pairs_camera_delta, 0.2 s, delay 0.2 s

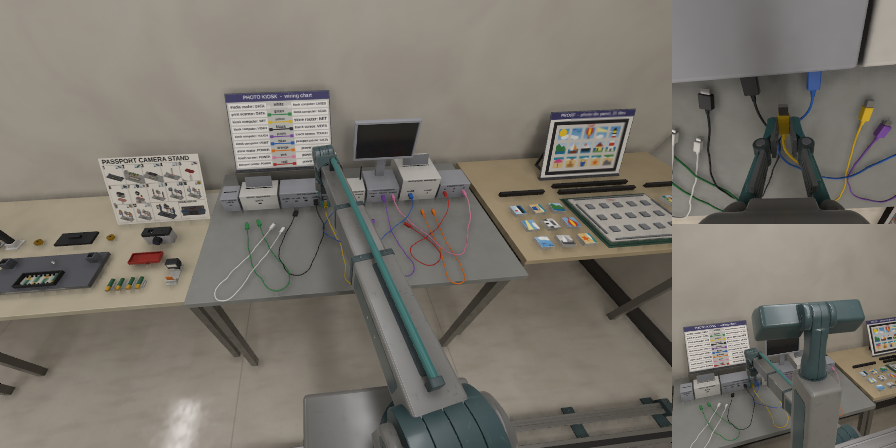R -43 -88 1080, 1 66 75, 100 -5 3, 14. Base. Camera 1659, 0 -68 -73

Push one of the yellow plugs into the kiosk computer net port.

position x=-82 y=-2 z=+17 rotation rx=+0.0 ry=-1.6 rz=-0.9 grip=-14 | base forward=+0 left=+0 turn_left=+0.0
